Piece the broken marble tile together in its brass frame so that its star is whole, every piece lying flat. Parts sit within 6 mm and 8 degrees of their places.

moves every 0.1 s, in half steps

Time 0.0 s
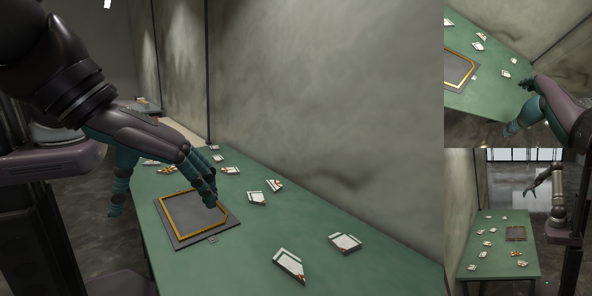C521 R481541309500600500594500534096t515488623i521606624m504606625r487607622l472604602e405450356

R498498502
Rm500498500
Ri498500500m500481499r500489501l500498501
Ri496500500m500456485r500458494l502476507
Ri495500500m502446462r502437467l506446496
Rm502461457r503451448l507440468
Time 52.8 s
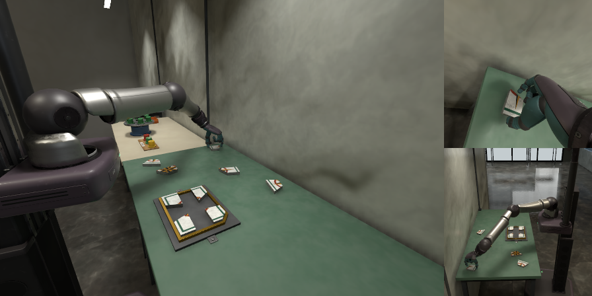C521 R490600529501600500599499515041t515509624i515585625m506543574r490540566l479539559e456521437

R499508496
hold
hold
Rt500505500i500495500
hold
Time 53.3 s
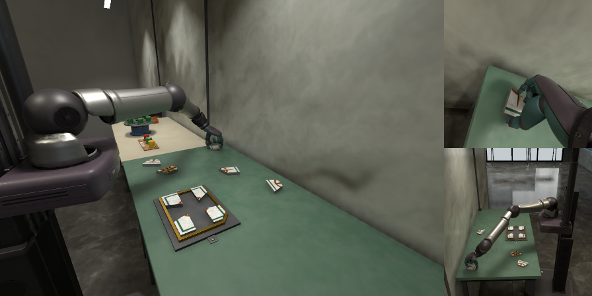C521 R490601529502600500599498515037t515511625i515582625m506543574r490540566l479539559e456522437

Ri500495500
Rt500499500i500499500
Rt500507499i501492499m500500499r500500499
Rt501516498i502484498m500500497r500500497l501501498
Rt501522497i502479497
Rm500500497r500500497l501500497
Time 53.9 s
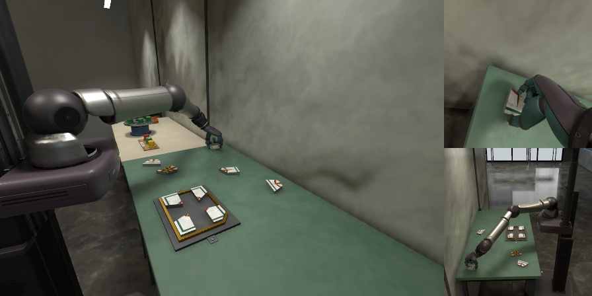C521 R490602529501600500599498515033t515513624i515579625m506543571r490540563l479540557e456522437

R498496498t502523496i502478496m500500497r500500497l500500498
R498490498m500500497r500500497l500500498
R497482494m500500497r500500497l500500498
R495468480500504500500
R494458460500510500500m500500497r500501497l500501498
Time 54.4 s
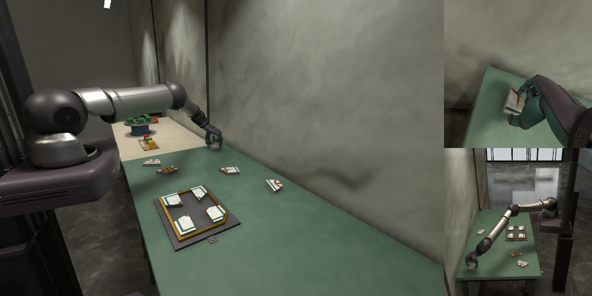C521 R490599527502600500599498514032t515514624i515579625m506544567r490540559l479540554e457520436

R489456425500522500500
R485460393500532500500
R479470372500538500500m500501498r500501498l500501498
R478476364500540500500
R478486360498542500500
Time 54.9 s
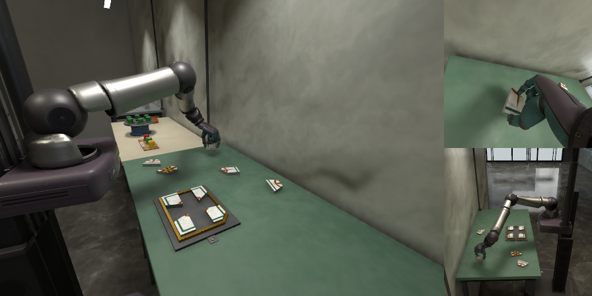C521 R486592504502600501599498490033t515514624i515579625m506544563r490541556l478541551e467504425

R477492358498542500500m500501499r499502499
R477498358498542500500e538464440
R477498358498542500500
R478498360498542502500
R476498360498544502500
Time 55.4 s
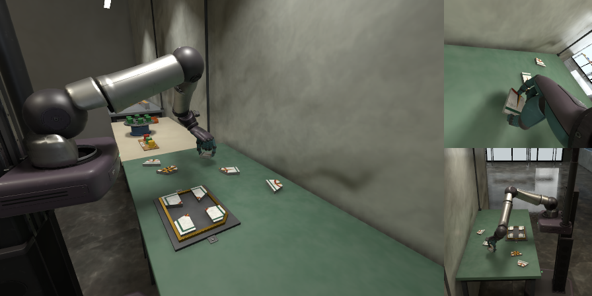C521 R482591474502600500592498460033t515514624i515579625m506545562r490543556l478542551e475495412

R476498360500544502500
R476498360500544500500
R478498360498542500500
R478500360498542500500e523478432
R478500360498542502500e524482426
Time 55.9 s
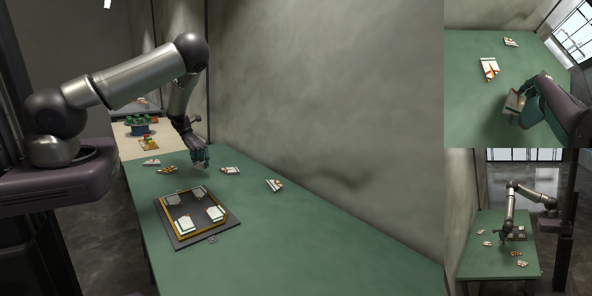C521 R477591444502600500574498433033t515514624i515579625m506545562r490543556l478542551e480488398

R478500360500542502500e521482422
R476498360500542500500e515478421
R476500360498542500500
R476502364498542500500
R479506370498540502500
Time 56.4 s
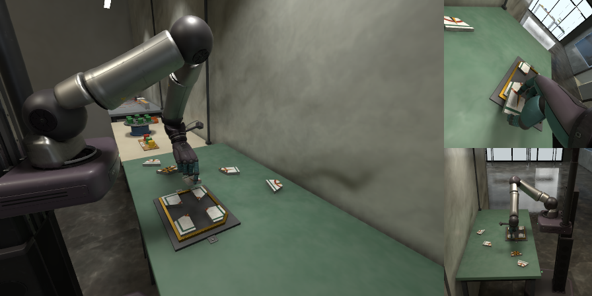C521 R472592415501600499550498414033t515514624i515579625m506545562r490543556l478542551e483483380

R483512395500532502500
R487516423500524500500
R492514459
hold
R497502494
